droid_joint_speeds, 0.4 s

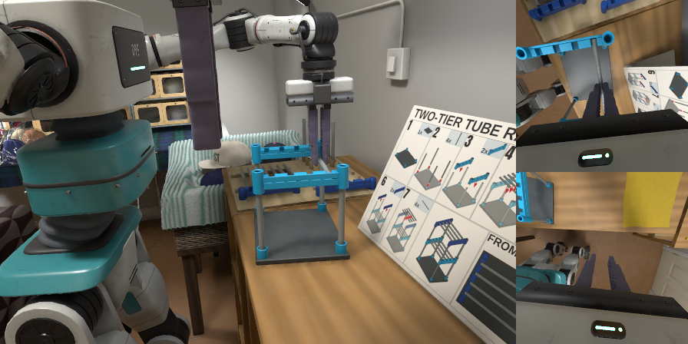R joints 142 80 -106 121 -63 115 -135, 300 -365 336, 0 0 -100, 0 -100 0, 30. L joints 100 12 -98 79 -79 85 -26, 495 20 182, 0 -1 -100, 100 -4 0, 8. Torso joints 384. Base. Camera 333 -706 406, 4 95 -32, 100 -6 -6

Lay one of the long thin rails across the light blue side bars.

[0.00, 0.00, 0.00, 0.00, 0.00, 0.00, 0.00, 0.77, 0.02, 0.00, 0.01, 0.00, 0.02, 0.02, 0.00, 0.85, 0.001, 0.000, 0.000, 0.000]
